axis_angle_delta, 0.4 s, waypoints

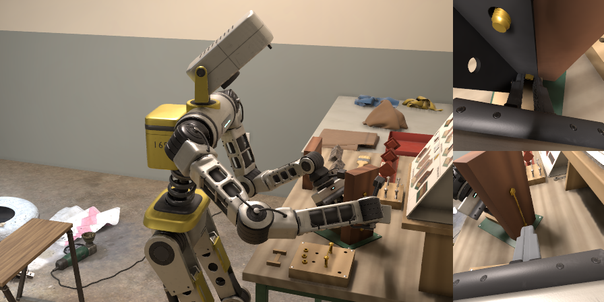R 547 -89 963, 5 88 -47, 100 -5 0, 0. L 488 44 877, 59 -24 -77, -64 -72 -26, 17. Base. Camera 477 -1584 1667, -21 92 -33, 97 22 0

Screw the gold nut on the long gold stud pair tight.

right position: 0.0 0.0 0.0
left position: -0.1 -0.1 -0.3; rotation: 0.75 -0.66 0.00 21.9; gripper: 0.8
base: 0.0 0.0 0.0
